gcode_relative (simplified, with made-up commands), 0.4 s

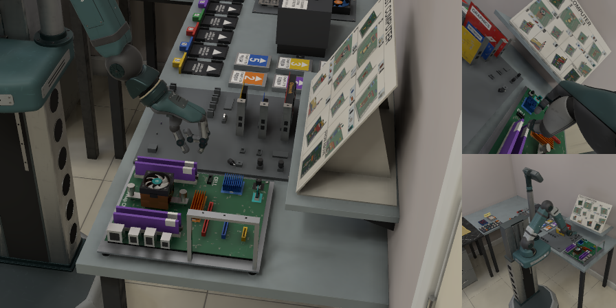R 128 532 104, 9 14 -99, 6 99 14, 7, tips 15 31 124, 15 63 125, 7 43 74. Base. Camera 1367 778 1040, -79 -10 -60, -15 99 2

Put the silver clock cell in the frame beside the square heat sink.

G91 G1 X0.0 Y0.0 Z0.0 A0.0 B0.0 C0.0 S7.1
M100 (base) -113.4 0.1 -0.1
